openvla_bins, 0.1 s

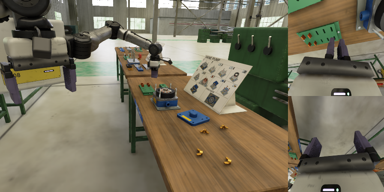R -206 -13 369, -2 93 36, -72 23 -66, 94. L 72 -139 1202, -2 93 36, -24 35 -91, 13. Camera 1256, 2 -93 -36

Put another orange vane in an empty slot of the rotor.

128 128 128 128 128 128 255 124 124 147 127 116 110 35
